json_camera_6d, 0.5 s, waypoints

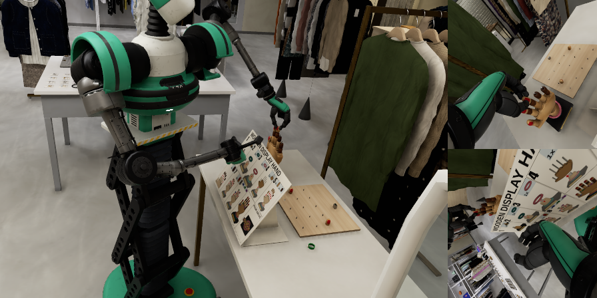R 47 -22 1422, -12 -53 84, 35 77 53, 28, tips 15 25 124, 21 69 125, 4 68 125, -12 69 122, -28 71 109. L 245 -102 1620, -4 88 47, -97 -14 18, 6, tips 15 -36 124, 24 -56 125, 7 -58 125, -10 -40 61, -21 -40 55. Base. Camera 937, 10 -87 -48
{"right": {"position": [0.047, -0.022, 1.422], "rotation": [0.930, -0.357, -0.089, 0.346, 0.771, 0.535], "gripper": 0.028, "thumb": [0.015, 0.025, 0.124], "index": [0.021, 0.069, 0.125], "middle": [0.004, 0.068, 0.125], "ring": [-0.012, 0.069, 0.122], "little": [-0.028, 0.071, 0.109]}, "left": {"position": [0.245, -0.102, 1.620], "rotation": [-0.228, 0.445, -0.866, -0.973, -0.142, 0.183], "gripper": 0.006, "thumb": [0.015, -0.036, 0.124], "index": [0.024, -0.056, 0.125], "middle": [0.007, -0.058, 0.125], "ring": [-0.010, -0.040, 0.061], "little": [-0.021, -0.040, 0.055]}, "base": [0.000, 0.000, 0.000]}

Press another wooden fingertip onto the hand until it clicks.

{"right": {"position": [0.048, -0.022, 1.422], "rotation": [0.927, -0.365, -0.083, 0.350, 0.768, 0.536], "gripper": 0.028, "thumb": [0.015, 0.025, 0.124], "index": [0.021, 0.069, 0.125], "middle": [0.004, 0.068, 0.125], "ring": [-0.012, 0.069, 0.122], "little": [-0.028, 0.071, 0.109]}, "left": {"position": [0.244, -0.093, 1.625], "rotation": [-0.229, 0.444, -0.866, -0.972, -0.145, 0.182], "gripper": 0.000, "thumb": [0.016, -0.050, 0.119], "index": [0.023, -0.050, 0.123], "middle": [0.005, -0.050, 0.121], "ring": [-0.010, -0.041, 0.056], "little": [-0.021, -0.041, 0.052]}, "base": [0.000, 0.000, -0.001]}
